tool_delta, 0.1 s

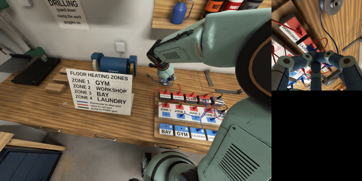R 206 451 411, 45 87 22, 80 -50 34, 0, tips 0 -8 146, 6 3 144, -8 3 145. Base. Camera 675, 0 82 58, 100 0 0

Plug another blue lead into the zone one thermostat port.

R500500500500500500501t500509495i487493491m513495492 B491500500
